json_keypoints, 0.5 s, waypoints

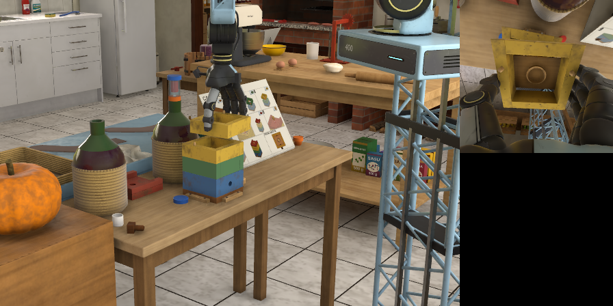R 373 -457 249, 0 -1 -100, -81 -59 0, 134, tips 0 -80 177, 30 77 178, 0 77 178, -30 77 178. Base. Camera 1169 1483 752, -37 -88 -28, -92 39 1
{"arm": {"points": [373.6, -456.5, 368.6, 435.6, -411.7, 248.2, 311.2, -502.5, 249.0], "thumb": [0.0, -80.1, 177.1], "index": [30.3, 77.5, 178.4], "middle": [0.0, 77.2, 178.4], "ring": [-30.3, 77.0, 178.3]}, "base": [0.0, 0.0, 0.000]}

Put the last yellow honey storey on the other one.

{"arm": {"points": [394.1, -445.2, 355.4, 454.4, -411.1, 235.2, 333.4, -479.5, 235.5], "thumb": [0.0, -48.6, 180.3], "index": [30.3, 59.3, 180.7], "middle": [0.0, 60.0, 180.7], "ring": [-30.3, 59.5, 180.6]}, "base": [0.1, 0.0, 0.000]}
